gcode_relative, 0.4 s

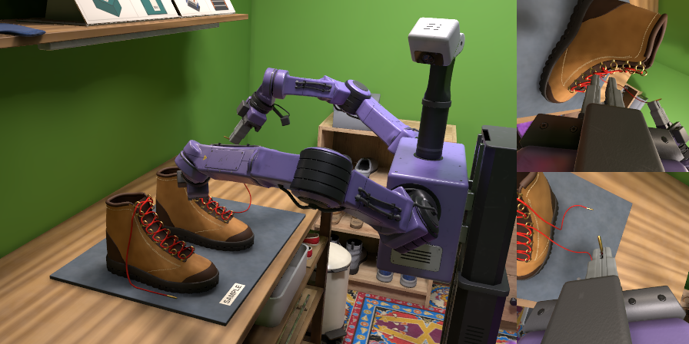R 589 -87 254, 56 -2 -83, 43 -85 31, 3. L 591 166 182, 34 -69 -64, 33 -54 77, 12. Base. Camera 57 1267 671, 30 -89 -34, -94 -33 4

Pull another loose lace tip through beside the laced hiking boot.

T1 G91 G1 X0.8 Y63.1 Z-31.3 A-18.1 B-1.6 C25.2 S0.1
T2 G91 G1 X12.9 Y1.8 Z-3.4 A-11.7 B4.1 C6.4 S12.1
